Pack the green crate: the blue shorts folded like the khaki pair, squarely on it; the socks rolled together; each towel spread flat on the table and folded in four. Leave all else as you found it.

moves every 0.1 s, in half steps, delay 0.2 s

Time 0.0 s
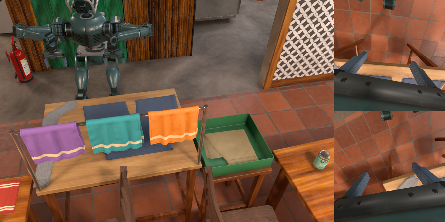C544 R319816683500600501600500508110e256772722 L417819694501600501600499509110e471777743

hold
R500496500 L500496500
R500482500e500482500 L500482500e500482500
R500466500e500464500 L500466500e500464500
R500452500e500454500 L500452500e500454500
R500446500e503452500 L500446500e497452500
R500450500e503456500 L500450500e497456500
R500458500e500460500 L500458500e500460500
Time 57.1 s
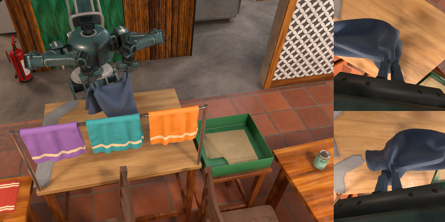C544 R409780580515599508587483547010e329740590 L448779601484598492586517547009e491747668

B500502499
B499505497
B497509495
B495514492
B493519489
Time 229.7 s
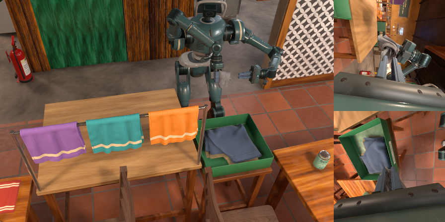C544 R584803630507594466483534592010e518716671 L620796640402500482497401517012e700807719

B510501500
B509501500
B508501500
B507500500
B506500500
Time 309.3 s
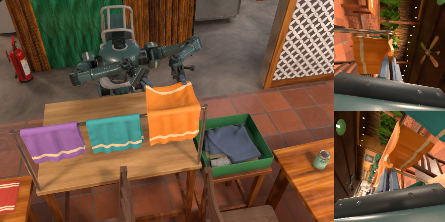C544 R488750549562507422450580467004e383770594 L530749557522497402482402499005e550764677

hold
hold
hold
hold
hold
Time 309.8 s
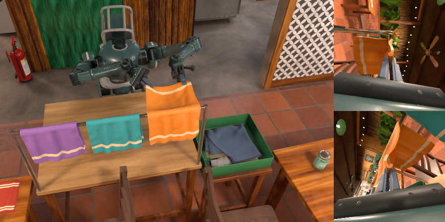C544 R488750549562507422450580467004e383770594 L530749557522497402482402499005e550764677

hold
hold
hold
hold
hold
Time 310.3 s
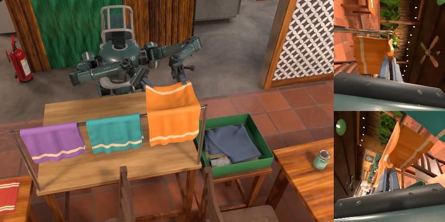C544 R488750549562507422450580467004e383770594 L530749557522497402482402499005e550764677

hold
hold
R500500500502500499500
R500498500505502494500 L500498500500500503500
R500494500508502487500 L501496502501504504500
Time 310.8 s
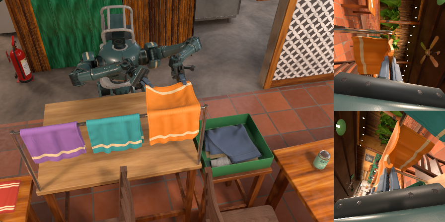C544 R488750549563507422450580467004e383770594 L530749557522497402482402499005e550764677

R498488501512502479500 L502490503501506509500
R498480504517502471500 L502482506502508510500
R497470507519502467500 L500474510502510510500
R497462509519502467500 L501468512500510510500
R495456511519502467500 L500460514500510510500
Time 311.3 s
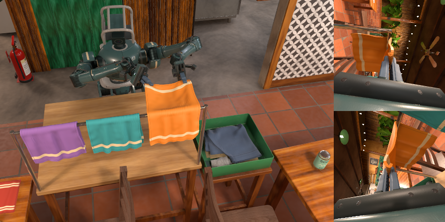C544 R488746550562505422466592478004e384772594 L530745559516499401489401499005e550764679

R496452512520502466500 L496454515501510512500e493480517
R498448514520502466500 L494452516501510512500e491476519
R496444515518502470500 L495448518502508510500
R495440518514502478500 L497444519503506508500
R495436521510502486500 L493438522503504505500
